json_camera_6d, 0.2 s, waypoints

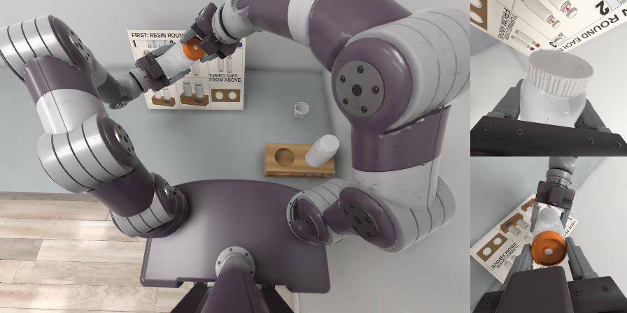R -101 -281 532, -64 -8 77, -67 -45 -60, 55. L -176 -307 652, 73 -60 33, -45 -78 -44, 70. Base. Head 2 68. Camera 776, 0 -37 -93
{"right": {"position": [-0.101, -0.281, 0.532], "rotation": [-0.389, 0.891, -0.234, -0.666, -0.447, -0.597], "gripper": 0.055}, "left": {"position": [-0.176, -0.307, 0.652], "rotation": [-0.521, -0.170, 0.836, -0.447, -0.780, -0.438], "gripper": 0.070}, "base": [0.000, 0.000, 0.000], "head": [0.035, 1.185]}

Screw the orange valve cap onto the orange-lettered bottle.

{"right": {"position": [-0.103, -0.281, 0.533], "rotation": [-0.389, 0.891, -0.234, -0.666, -0.447, -0.597], "gripper": 0.045}, "left": {"position": [-0.176, -0.306, 0.651], "rotation": [-0.522, -0.170, 0.836, -0.447, -0.781, -0.437], "gripper": 0.061}, "base": [0.000, 0.000, 0.000], "head": [0.035, 1.185]}
